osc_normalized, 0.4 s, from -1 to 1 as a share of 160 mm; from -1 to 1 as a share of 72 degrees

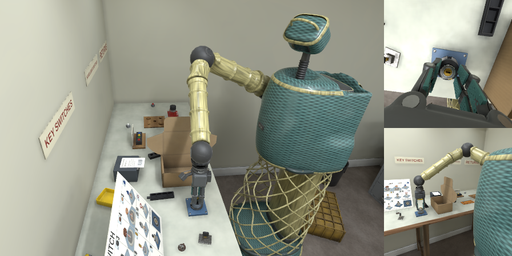R 602 306 68, 0 0 -100, -16 -99 0, 40. Base. Camera 807 1048 850, -18 -85 -50, -98 18 5

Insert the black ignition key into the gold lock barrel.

[0.096, -0.016, 0.146, 0.000, 0.000, -0.053, 0.01, 0.000, 0.000, 0.000]
